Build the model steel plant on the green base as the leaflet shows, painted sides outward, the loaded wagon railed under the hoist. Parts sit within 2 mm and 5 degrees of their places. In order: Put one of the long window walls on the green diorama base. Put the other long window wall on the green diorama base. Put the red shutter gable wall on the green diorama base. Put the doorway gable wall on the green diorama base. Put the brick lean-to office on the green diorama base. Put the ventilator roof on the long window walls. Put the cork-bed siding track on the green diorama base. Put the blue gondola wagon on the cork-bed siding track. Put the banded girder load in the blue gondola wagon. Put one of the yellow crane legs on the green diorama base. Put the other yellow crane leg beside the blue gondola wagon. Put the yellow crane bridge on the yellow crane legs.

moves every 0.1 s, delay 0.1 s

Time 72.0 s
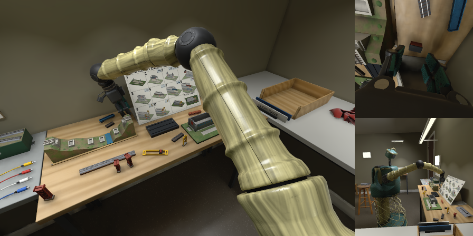C538 R428626430527596510466500594054e513532370 E478538

R500501500500499499496
R501503500
R502504500500498500500
R503505501500498500500
R503505501
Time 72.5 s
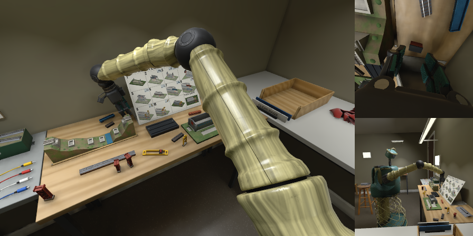C538 R428627430527596510464500593050e513532371 E478538

R502505501500499500500
R502504500500498500500
R502504500
R502505501
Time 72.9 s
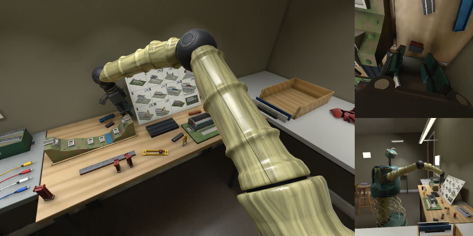C538 R429630430527596511462500593050e514533371 E478538

R502506501500499499500
R502505500
R502504500
R502504500
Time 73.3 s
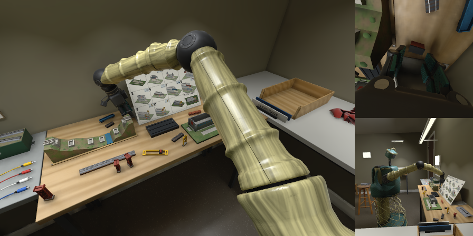C538 R430632431528595511461501592050e514534372 E478538

R502505500
R501505501
R501504501
R501503500
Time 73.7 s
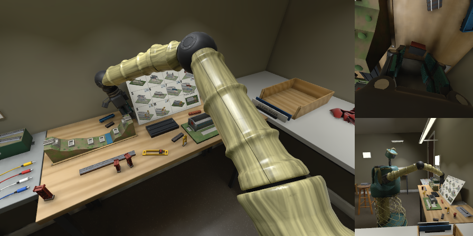C538 R431634431528595511461501592050e514535372 E478538

hold
hold
hold
hold
R500500500500499500478
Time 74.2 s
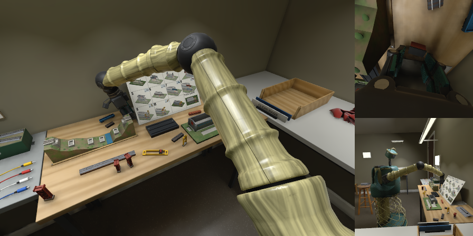C538 R431635431528595511461501592050e514536372 E478538

hold
hold
hold
R498495499500501500500
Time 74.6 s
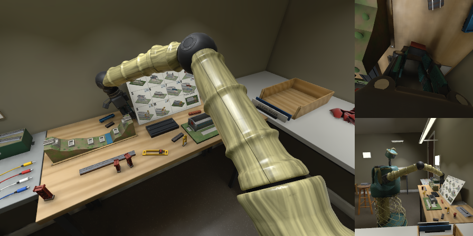C538 R431635431528595511460501592034e514536372 E478538

R496488498500502500492
R492480496500504500500
R489473494500508500500
R489471493500512500500
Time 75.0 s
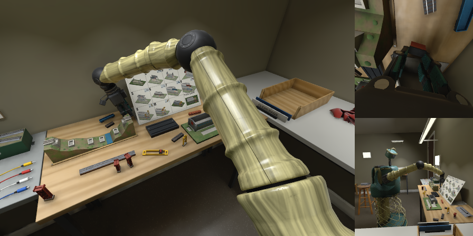C538 R429629430528595510465501594034e513534371 E478538

R491474492500514500500
R494479493500514500500
R497483494500513499500
R499489495500510499500
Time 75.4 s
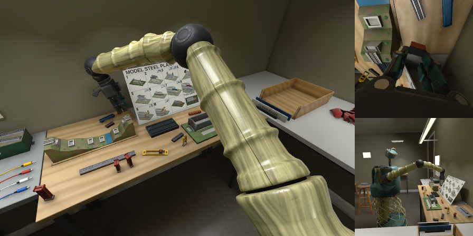C538 R425618427529596504485500599034e510530369 E478538

R499493497500507500500
R499496498500505500500
R500498498
R500499499500501500500
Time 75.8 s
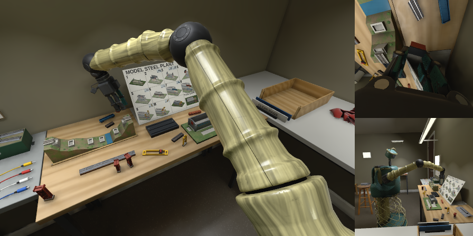C538 R425615426530595501495500600034e509529368 E478538

hold
hold
hold
hold
R500497498500503500500e499496497
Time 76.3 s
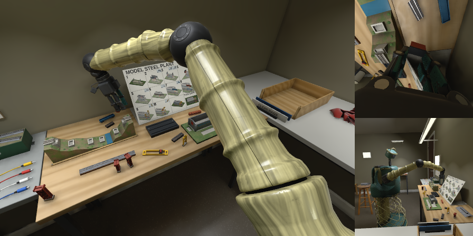C538 R425615426530595501496501600034e509529368 E478538

R501494496500506500500
R502491494500510500500
R503490493500514500500
R505489492500516500500
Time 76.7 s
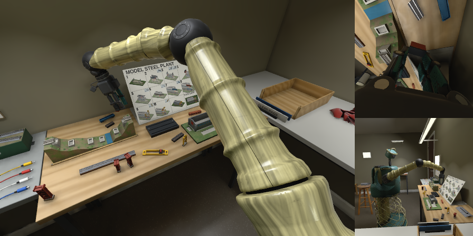C538 R426613424530595498505500600034e509526367 E478538

R507490491500517500500
R509491491500518500500
R510491491499518500500
R511492491499518500500
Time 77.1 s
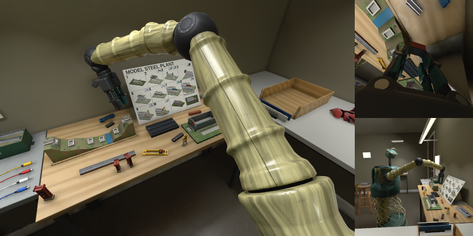C538 R429609420529595491531500595034e513523366 E478538

R512494491500518500500
R513495491500518500500
R515495491500518500500
R516497491500518500500e517488498
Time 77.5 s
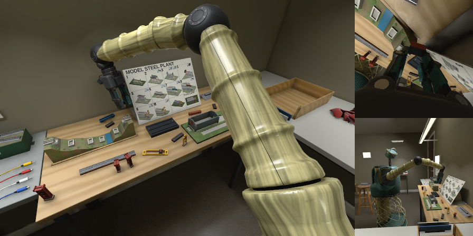C538 R434606416525595483556500583034e520519366 E478538

R517498491499518500500
R517498491499518500500
R518499492500518500500
R519499492500518500500
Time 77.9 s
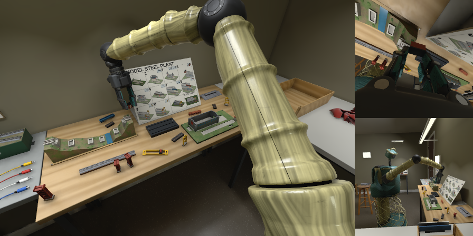C538 R441605412519595477577500564034e529514365 E478538

R520500492500518500500
R521501493500517500500
R521501493499518500500
R522502493499518500500e530496499
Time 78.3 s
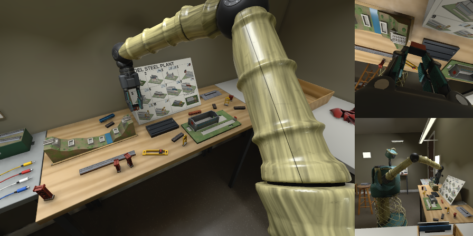C538 R450605409512595473591500541034e539509364 E478538

R523502493500518500500e535501502
R524504494500518500500e534500500
R524504494500517500500e530496496
R524504494500517500500
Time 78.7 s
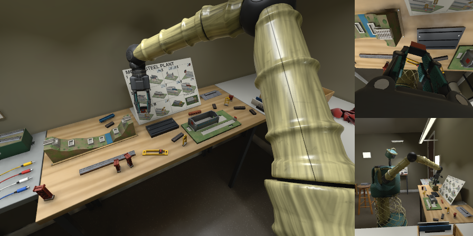C538 R460607406504595470599500514034e554508364 E478538

R524504494500518500500
R525505496499518500500
R526506497500518499500e533502496
R526507497500518499500e538507497
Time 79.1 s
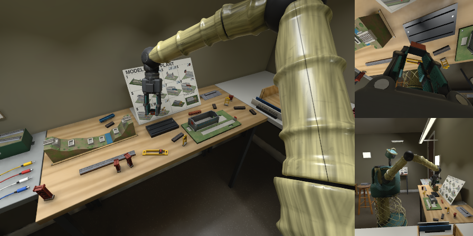C538 R472609404495595470599500486034e567505361 E478538

R527507497500517500500
R527508498500517500500
R526508498500518500500
R526509499500518500500
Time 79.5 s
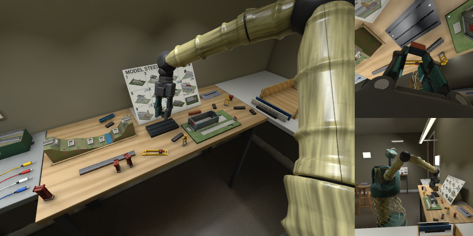C538 R483612403488595472592500460034e582507358 E478538

R528510500500518500500
R528510501500518499500
R527511502500517499500
R526513504500517500500
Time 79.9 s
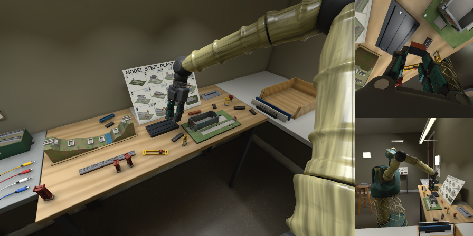C538 R496617403480595477577500436034e593506353 E478538

R525514505500518500500
R522514506500515499500
R517514506500512499500
R511513505500509500500
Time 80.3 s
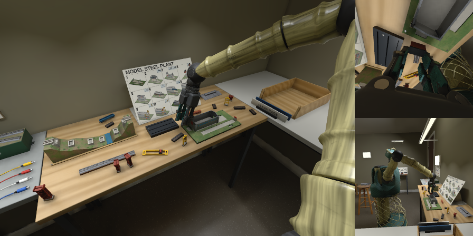C538 R507623406475595482558500418034e601506350 E478538

R506512503500505500500
R503508502501502500500
R501504501501501499500
hold
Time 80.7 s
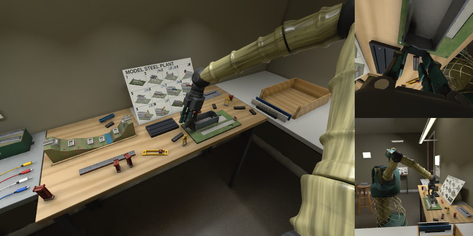C538 R510628408474595484550500413034e602508350 E478538

hold
R499500500
hold
hold
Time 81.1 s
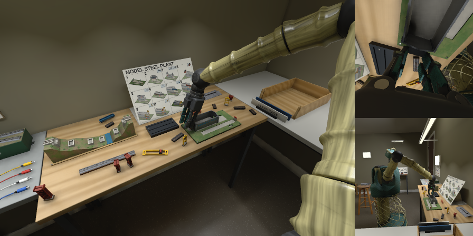C538 R511629408474595485550500413034e602507350 E478538

hold
R500501499
R500503500
R500505500
R499505500
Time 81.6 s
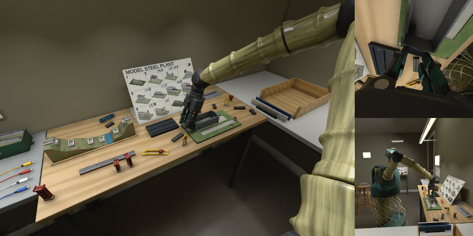C538 R511629408474595485550500413034e601508350 E478538

R499505499
R500504499
R500503499
R500502500500501501500
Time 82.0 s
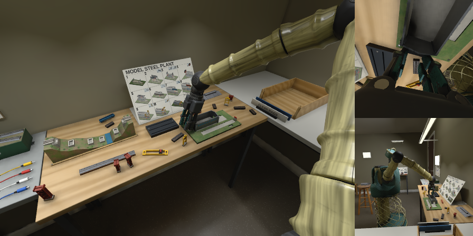C538 R511632408474595485550500413034e601508351 E478538

R500502500
R500502500500500500500
R499502500
R499503500
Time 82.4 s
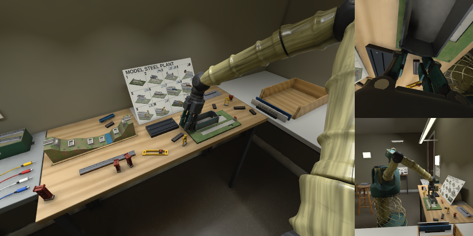C538 R511632408473595485549500413034e601509352 E478538

hold
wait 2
R500502499
R500500499
R500499500
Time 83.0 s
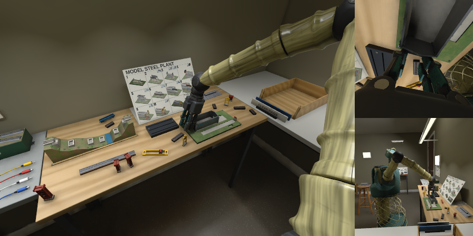C538 R511632408474595485549500413034e601509352 E478538

R500498500
hold
hold
R499499499
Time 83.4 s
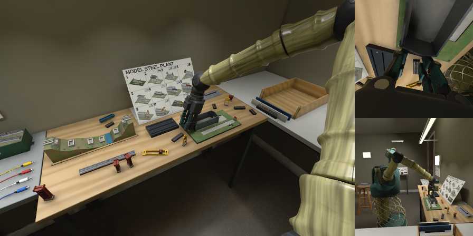C538 R511632408474595485549500413034e602509351 E478538

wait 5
R500500500
R500501500
R500502500
R499503500
hold
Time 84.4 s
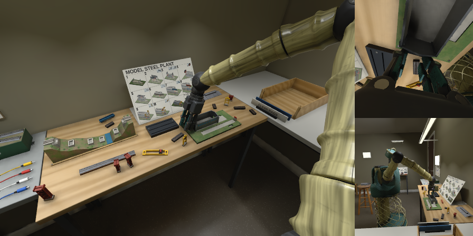C538 R511632408474595485549500413034e601509352 E478538

R499503500
hold
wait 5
R500502500
hold
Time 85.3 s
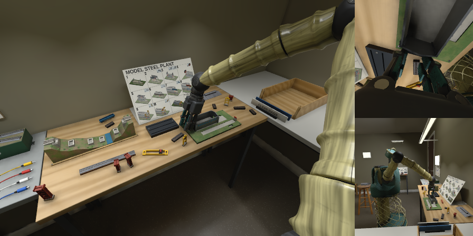C538 R510632408474595485549500413034e601509352 E478538

R500502499
hold
R499502498
R498502499
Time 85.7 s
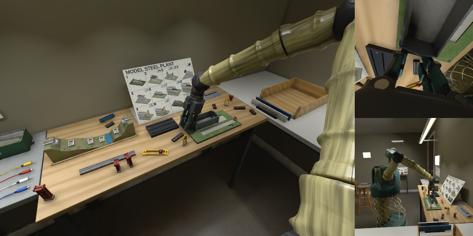C538 R511632408474595485549500413034e601509352 E478538

hold
hold
R499502501
R499502502
R500502502
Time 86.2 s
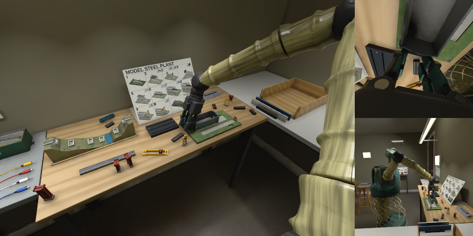C538 R510632408474595485549500413034e601509352 E478538

R501502501
R502502501
hold
R501502500
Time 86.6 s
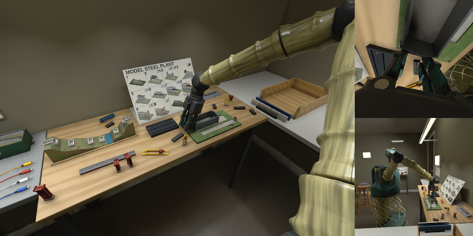C538 R511632408474595485549500413034e601509352 E478538

R501502498
hold
R501502497
R500502497
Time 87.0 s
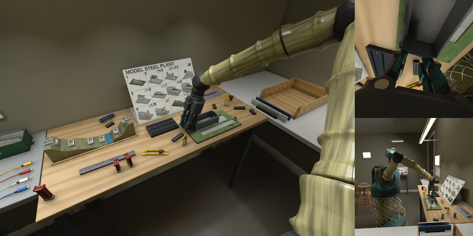C538 R511632408474595485549500413034e602509352 E478538

R499502497
R498502497
R498503497
R498502497
